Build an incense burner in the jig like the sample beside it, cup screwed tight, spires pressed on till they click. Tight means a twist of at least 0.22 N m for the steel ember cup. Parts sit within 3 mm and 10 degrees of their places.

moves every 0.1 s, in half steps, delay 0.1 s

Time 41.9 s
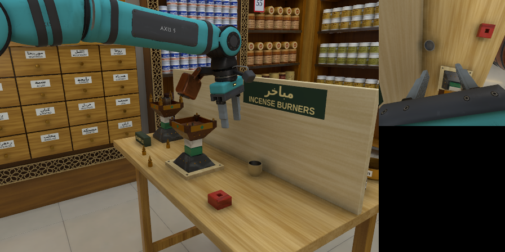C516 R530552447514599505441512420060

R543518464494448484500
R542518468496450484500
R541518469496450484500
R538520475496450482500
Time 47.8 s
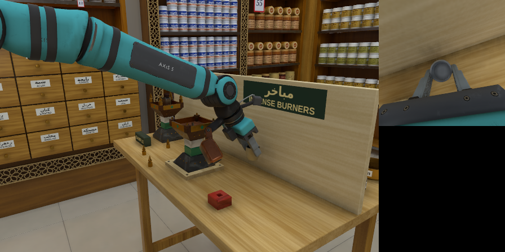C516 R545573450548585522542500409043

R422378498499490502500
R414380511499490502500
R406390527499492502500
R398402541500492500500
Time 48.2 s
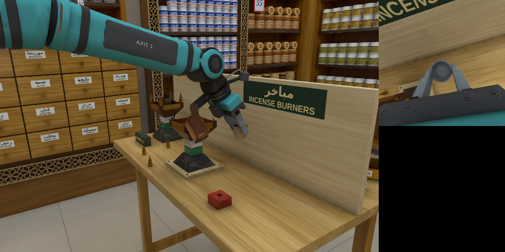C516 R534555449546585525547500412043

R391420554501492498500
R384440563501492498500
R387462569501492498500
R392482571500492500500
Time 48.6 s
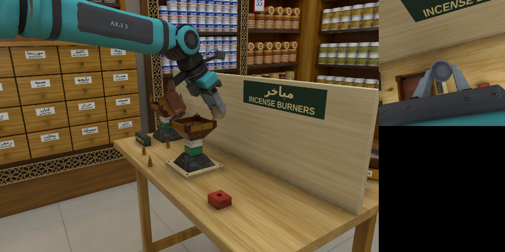C516 R517542457546585526550500414043

R409504563
R429520550500494500500
R454530531
R475532516
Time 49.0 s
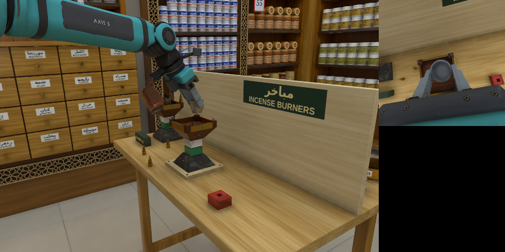C516 R502541467545585527553499415043

R490528506
R496522501
hold
hold
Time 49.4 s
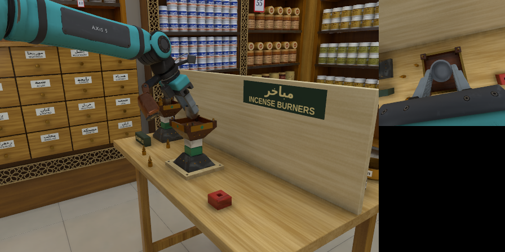C516 R499546469545585528554499416043

hold
hold
R501504498
R502510499501498502500
R502516499
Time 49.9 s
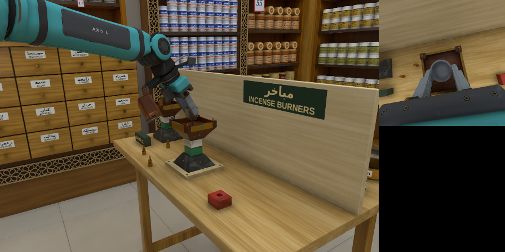C516 R499548469545585528554499416043

R501518498
R499516498
R499516498
R499512498
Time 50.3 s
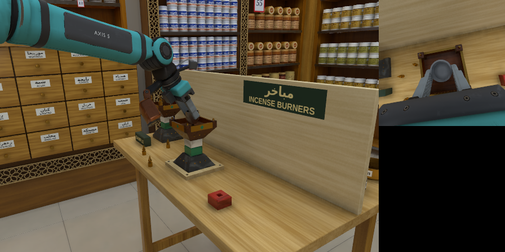C516 R500550469544585529555500416043

R499510498
hold
hold
hold
R498502499500500500513
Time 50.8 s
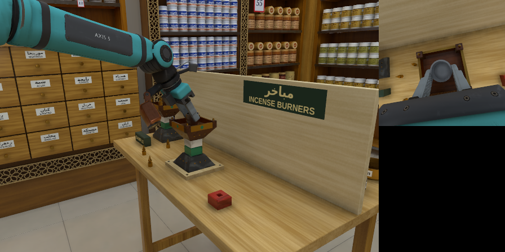C516 R500552469544585529555500416043

hold
hold
hold
R499490498
R497478495
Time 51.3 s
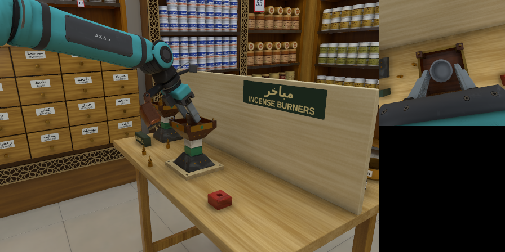C516 R500552469544585529555500416056

R493464494499500502500
R489452493496500507500
R491456494490500516504
R497470497483500526500
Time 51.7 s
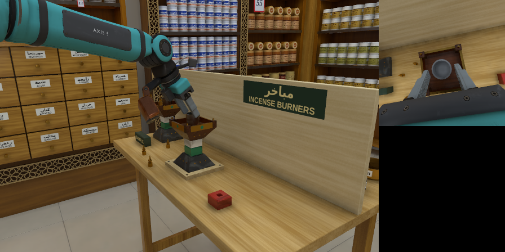C516 R499547469542586528555500416057

R500486500477500533500
R504494501475500539500
R504496501475500539500
R504496501475500539500
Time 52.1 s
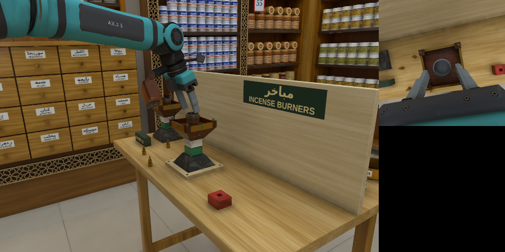C516 R499545469526595517555500416060

R504496501477500533500
R502496501480500530500
R502496501486500523500
R501496498489500518500
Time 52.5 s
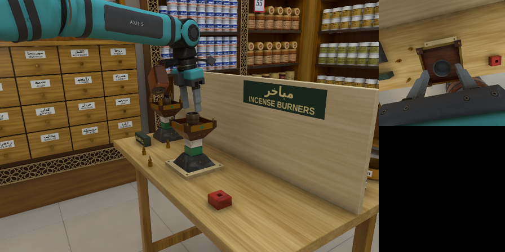C516 R500545469508600505555500416060

R501498498493500513500
R499500498494500509500
hold
hold
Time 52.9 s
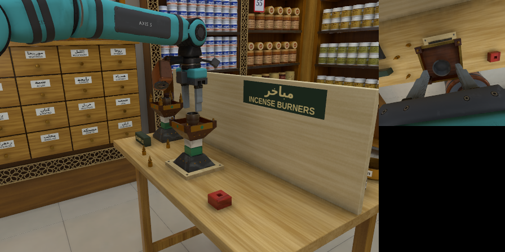C516 R500545469501600501555500416060

hold
hold
R498510499
R498524499
R498534499
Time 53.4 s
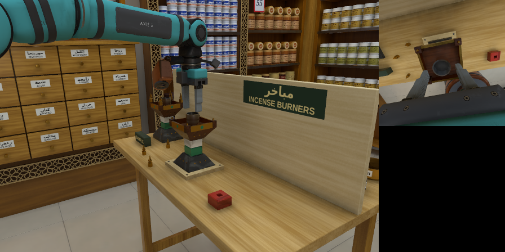C516 R500545469500600500555500416060

R498536499
R498528499
R499520498
R499510498
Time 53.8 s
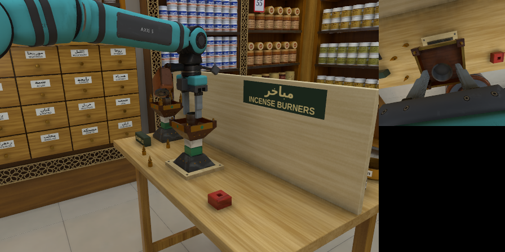C516 R500551469500600500555500416060

R499504498
hold
R498498499500500500460
R498498499500500500460
